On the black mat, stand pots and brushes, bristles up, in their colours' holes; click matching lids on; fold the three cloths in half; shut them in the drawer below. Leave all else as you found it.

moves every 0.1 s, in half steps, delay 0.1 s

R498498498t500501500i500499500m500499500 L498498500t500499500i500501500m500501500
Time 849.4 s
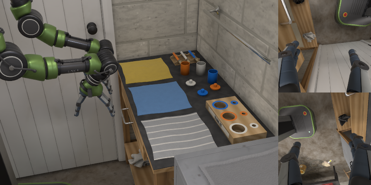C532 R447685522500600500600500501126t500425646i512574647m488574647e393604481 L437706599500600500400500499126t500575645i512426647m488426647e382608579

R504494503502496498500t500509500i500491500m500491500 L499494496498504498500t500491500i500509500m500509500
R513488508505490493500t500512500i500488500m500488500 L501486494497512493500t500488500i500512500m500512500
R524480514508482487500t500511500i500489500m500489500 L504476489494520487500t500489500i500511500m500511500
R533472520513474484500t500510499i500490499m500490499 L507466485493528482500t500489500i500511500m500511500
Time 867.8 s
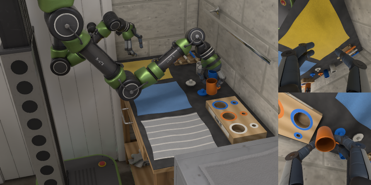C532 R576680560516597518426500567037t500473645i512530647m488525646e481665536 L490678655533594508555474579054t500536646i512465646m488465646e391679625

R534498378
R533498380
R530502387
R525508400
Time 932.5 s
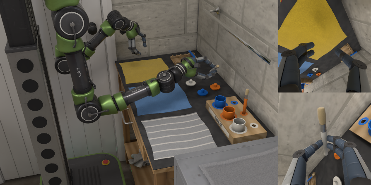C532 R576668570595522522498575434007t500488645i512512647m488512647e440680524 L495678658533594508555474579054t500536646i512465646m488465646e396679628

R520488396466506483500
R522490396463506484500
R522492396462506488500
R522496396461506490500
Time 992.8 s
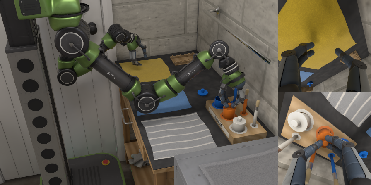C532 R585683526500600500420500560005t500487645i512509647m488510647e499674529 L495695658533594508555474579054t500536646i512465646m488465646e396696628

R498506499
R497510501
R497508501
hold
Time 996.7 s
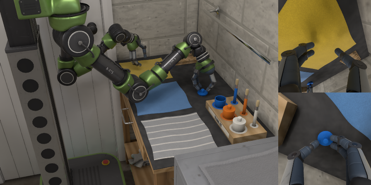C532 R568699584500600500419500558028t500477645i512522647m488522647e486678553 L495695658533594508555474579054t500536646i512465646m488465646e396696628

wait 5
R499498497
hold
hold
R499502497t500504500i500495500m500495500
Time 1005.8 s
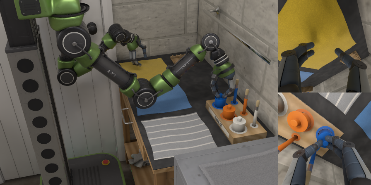C532 R581684546500600499420501560005t500488645i512509646m488511647e496675539 L495695658533594508555474579054t500536646i512465646m488465646e396696628

hold
hold
Rt500504499i500497499m500497499
Rt500501500i500499500m500499500
Rt500498500i500502500m500502500
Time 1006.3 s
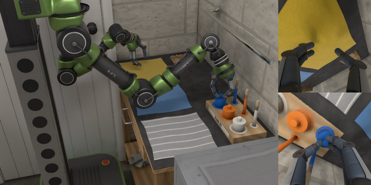C532 R581684546500600499420501560006t500487646i512510647m488511647e496675539 L495695658533594508555474579054t500536646i512465646m488465646e396696628

Rt500497500i500503500m500503500
Rt500496500i500504500m500504500
Rt500492500i500509500m500509500
Rt500492500i500510500m500509500
hold
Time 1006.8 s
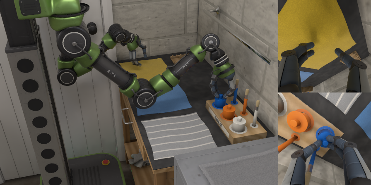C532 R581684546500600499420501560015t500483646i512514647m488515647e496675539 L495695658533594508555474579054t500536646i512465646m488465646e396696628

hold
hold
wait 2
R498496499 L498496499
R498488499e500488500 L498488499e502490501
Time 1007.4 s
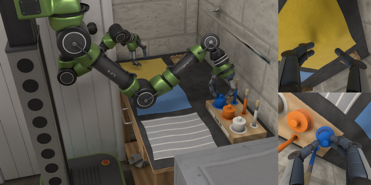C532 R581684546500600499420501560028t500477646i512522647m488522647e496675539 L495695658533594508555474579054t500536646i512465646m488465646e396696628

R498476499e500476500 L498476499e502476501
R498462499e500460500 L498462499e500460500
R498448499e502450501 L498450499e502452501
R498438499e504444500 L498438499e508448501
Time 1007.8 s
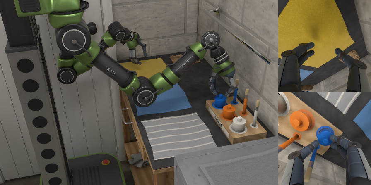C532 R581681546500600499420501560028t500477646i512522647m488522647e496672539 L495691658533594508555474579054t500536646i512465646m488465646e396693628

R498432499e506442500 L498434499e513448501
R498438499e504444502 L498438499e510448502
R498442499e502446501 L498444499e506448500
R497448501e500448500 L498448499e502448501
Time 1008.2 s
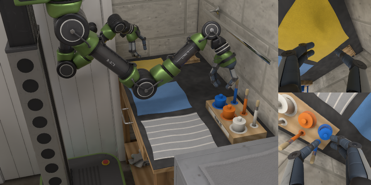C532 R581670546500600499420501560028t500477646i512522647m488522647e497662539 L495681658533594508556474579054t500536646i512465646m488465646e398684629

R497448501e500448500 L497448501e502448501
R497446501e500448500 L497448501e502448501
R498448499e500448500 L498450499e500448500
R498448499e500448500 L498448499e500448500
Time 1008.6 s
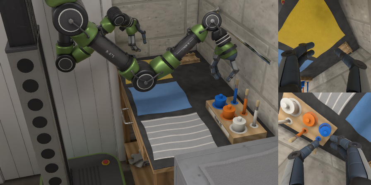C532 R581660546500600499420501560028t500477646i512522647m488522647e497651539 L495671658533594508556474579054t500536646i512465646m488465646e398673629

R498448499e500448500 L498448499e502448501
R498448499e500448500 L498448499e502448501
R498446499e500448500 L498448499e502448501
R498448499e500448500 L498448499e502448501
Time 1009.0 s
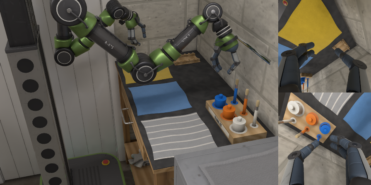C532 R581652546500600499420501560028t500477646i512522647m488522647e497642539 L495662658533594508555474579054t500536646i512465646m488465646e398664629

R498448499e500448500 L498448499e502448501
R498448499e500448500 L498448499e502448501
R498450499e500448500 L498452499e498448499
R498460499e496452498 L498460499e492448499
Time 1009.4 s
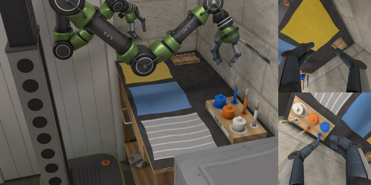C532 R581643546500600499420501560028t500477646i512522647m488522647e496633539 L495653658533594508555474579054t500536646i512465646m488465646e397655629

R496474498e496466498 L497474501e494462500
hold
hold
hold
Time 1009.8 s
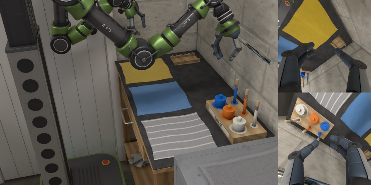C532 R581639546500600499420500560028t500477646i512522647m488522647e496629539 L495649658533594508555474579054t500536646i512465646m488465646e396650628

hold
B493501500
B481502500
B466503500
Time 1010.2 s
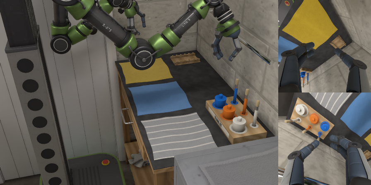C532 R580640546500600499420500560028t500477646i512522647m488522647e492629538 L494650658533594508556474579054t500536646i512465646m488465646e392650628

B454505500
R486490498 L486494496 B446506499
B442506499
B443506500
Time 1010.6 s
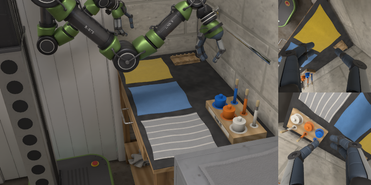C532 R557638543501600500420501560028t500477646i512522647m488522647e469630535 L471649655533594508556474579054t500536646i512465646m488465646e370650625

B448506500
B457505500
B468503500
B482502500
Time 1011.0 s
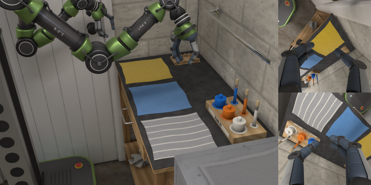C532 R536638541500600499420501560028t500477646i512522647m488522647e451629533 L450649653533594508556474579054t500536646i512465646m488465646e351650623

hold
hold
hold
hold
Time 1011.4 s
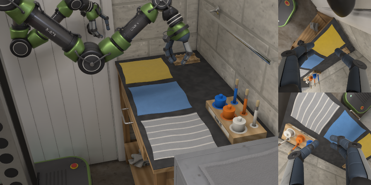C532 R534639540500600499420501560028t500477646i512522647m488522647e449629533 L448649653533594508556474579054t500536646i512465646m488465646e350650623

hold
hold
hold
hold
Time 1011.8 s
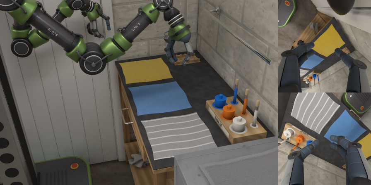C532 R534638540501600500420501560028t500477646i512522647m488522647e449629533 L448649652533594508556474579054t500536646i512465646m488465646e349650623

hold
hold
hold
hold
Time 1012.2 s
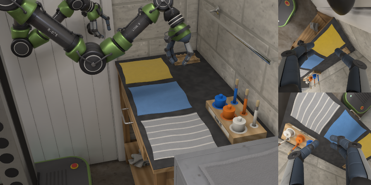C532 R534639540500600499420500560028t500477646i512522647m488522647e449629533 L448649652533594508556474579054t500536646i512465646m488465646e350650623

R492510503500496500500t500497500i500503500m500503500 L513506486501504503500t500496500i500503500m500503500
R489528511500490500500t500492500i500508500m500508500 L531518472500508504500t500496499
R484548517500484500500 L557530452501514507500t500487497i500510498m500510498
R482562523500478500500 L571538439502520510500t500498500i500501500m500501500
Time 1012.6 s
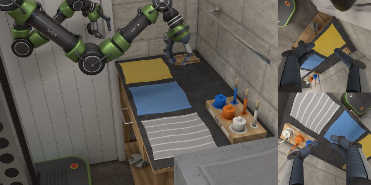C532 R533642541500600499418501558037t500472646i512526647m488526647e446631533 L451651650532595507558474577048t500533645i512467646m488467646e353651624

R477568525500476500500 L581542432502522510500t500490498i500508499m500508499
R476570527502476501500 L582544428502522510500t500504501i500499501m500499501
R474570526502476501500 L583546426502522510500t500503501
R473572528502474501500 L583546426502522512500i500497501m500497501
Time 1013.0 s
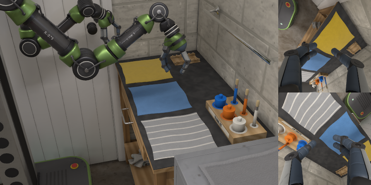C532 R530653546500600499411500546044t500469646i512530647m488530647e439637532 L465658638526596506569477569037t500527644i512472646m488472646e365651625

R474572526500474500500 L585546427502524512500
R476572527500474500500 L585544427502524512500
R476572527500476500500 L585544427502524510500
R475572529502476501500 L584544429502522510500
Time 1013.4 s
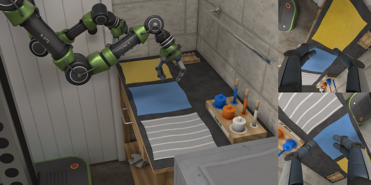C532 R526664550499600499406500533044t500469646i512530647m488530647e433640532 L478666627521598504578481560043t500531645i512470647m488470647e375651624

R473572528502474501500 L582548428502522512500
R476572527502474501500 L581552432502522512500
R479574524500474500500 L576562437499522513500
R484576522500474500500 L572572441498522514500
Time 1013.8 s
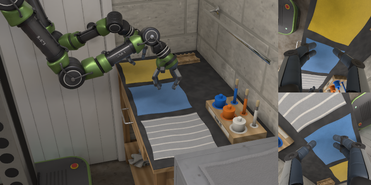C532 R522679555499600500401499517044t500469646i512530647m488530647e425644530 L494676614513599503587487547043t500531645i512470647m488470647e392647620

R488578519500472500500 L568580446497522518500
R491576516502474501500 L567582450495522517500
R493572512502480501500 L556580459496518516500
R495564507501486498500 L544574468495514511500
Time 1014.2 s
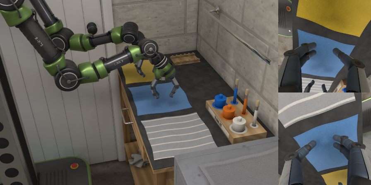C532 R520690558498600499400498503044t500469646i512530647m488530647e423645530 L505688605504600501593496537043t500531645i512470647m488470647e403643617

R496548505 L523560481498508506500
R497532501 L509546493
R497518501 L501530498
R497512501 L498520499
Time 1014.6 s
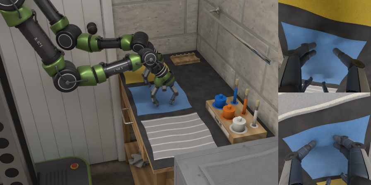C532 R520700559499600499400499497044t500469646i512530647m488530647e421645529 L511700601498600500595502531043t500531645i512470647m488470647e411639615

L497512501
hold
hold
hold
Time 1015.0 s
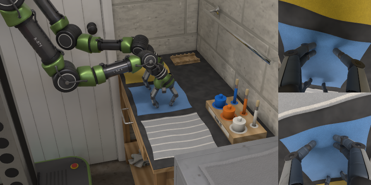C532 R520702559499600499400499497044t500469646i512530647m488530647e421645529 L511702601498600500595502531043t500531645i512470647m488470647e411639615

R498498499
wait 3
R497498501 L499498502
hold
hold
R497500501 L499498502
R499502502 L499500502
R499506502 L499502502
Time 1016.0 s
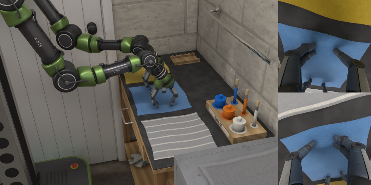C532 R520702559499600500400499497044t500469646i512530647m488530647e421645529 L511702601499600500595501531043t500531645i512470647m488470647e411639615

R499506502 L499504502
R497506501
R497506501 L497502501
R497506501 L497502501
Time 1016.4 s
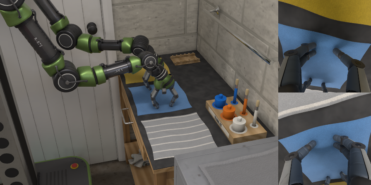C532 R520703559499600500400499497044t500469646i512530647m488530647e421645529 L511703601499600500595501531043t500531645i512470647m488470647e411639615

R498508499 L497504501
R498506499 L497506501
Rm500499500 L500506500
hold
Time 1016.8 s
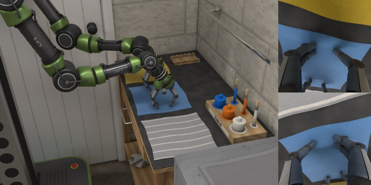C532 R520703559499600500400499497044t500469646i512530647m488530647e422645529 L511703601499600500595501531043t500530645i512470647m488470647e411639615

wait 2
Rt500505500i500495500m500495500 Lt500496500i500505500m500505500
hold
Lt500496500m500505500
Rt500506500i500494500m500494500 Lt500495500i500506500m500506500
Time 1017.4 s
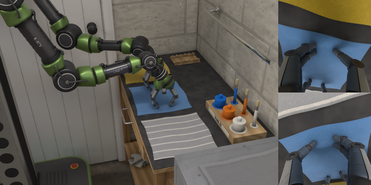C532 R520703559499600500400499497041t500471646i512528647m488530647e422645529 L511703601499600500595501531040t500529645i512471647m488473647e411639615

R497504501i500495500m500499500 Lm500506500
Rt500506500i500495500 Lt500495500i500506500m500506500
Rt500506500i500494500 Lt500495500i500502499m500506500
Rt500506500i500494500 Lt500495500m500506500
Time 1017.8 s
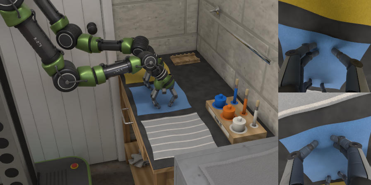C532 R520703559499600500400499497034t500475646i512522647m488530647e422645529 L511703601499600500595501531033t500526646i512472647m488480647e411639615

Rt500507500i500494500 Lt500499500m500506500
R496506500t500507499i500494499 Lm500506500
Rt500507499i500494499 Lm500506500
Rt500508499i500494500 Lm500506499
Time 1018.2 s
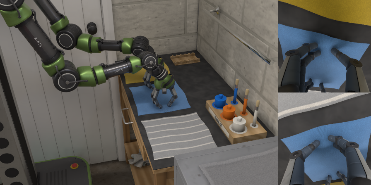C532 R520703559500600500400500497025t500480646i512515646m488530647e422645529 L511703601499600500595501531029t500526646i512474646m488485647e411639615

Lm500507499
Rt500506500i500496501 Lt500494498i500503499m500505498
R496506498t500506500i500494500 Lt500483494i500512497m500512495
Rt500506500 Lt500473489i500520494m500517491
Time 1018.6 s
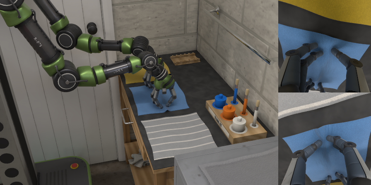C532 R520703559499600500400499497017t500486646i512512647m488529647e422645529 L511703602499600500595501531020t500522644i512477645m488492645e411639615

Rt500506500i500499500 Lt500474488i500520493m500518491
R498506499t500506499i500500499 L498502499t500482492i500516495m500514494
Rt500506499 L498502499m500515494
Rt500507499 L498504499
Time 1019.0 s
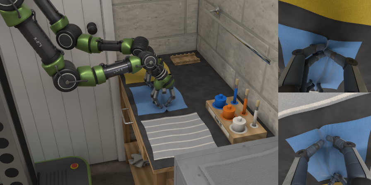C532 R520703559499600499400499497012t500491646i512512647m488529647e422645529 L511704601499600500595501531000t500507639i512493641m488498643e411639615

L497506501t500486494i500507498m500516493
Lt500485493i500508497m500517492
Rt500510495i500491497m500490498 L499504502
Rt500519488i500483493m500482495 Lt500485492
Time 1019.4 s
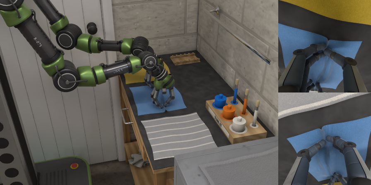C532 R520703559499600500400499497006t500497645i512511646m488529647e422645529 L511704601499600500595501531000t500506640i512494642m488498644e411639615

Rt500525482i500478489m500476492 Li500509496m500518491
Rt500524484i500478490m500481494
R498504499
R498504499 Lt500484492
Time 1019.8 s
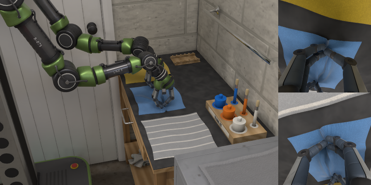C532 R520703559499600500400499497000t500500643i512511645m488513642e422645529 L511704601499600499595501531000t500506640i512494642m488498644e411639615

R498506499
hold
hold
Ri500477490 L497506503m500519491
hold
R498504499 Li500510496
hold
Lt500483491
R498506499
L497506503m500519490
hold
Li500510495
hold
R498504499
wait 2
R498506499
hold
L497504503
hold
R498504499 L497506501
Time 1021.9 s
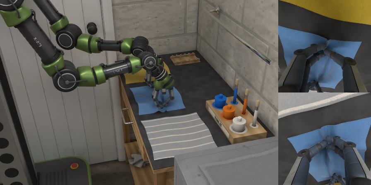C532 R520703559499600499400499497000t500500643i512511645m488513642e422645529 L511704601499600499595501531000t500506641i512494643m488499645e411639615

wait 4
R500500500 L498502504
R501494498 L498496504
R501486498 L498488504
R501478498 L499480502
R501474498 L499474502t500482490m500519490
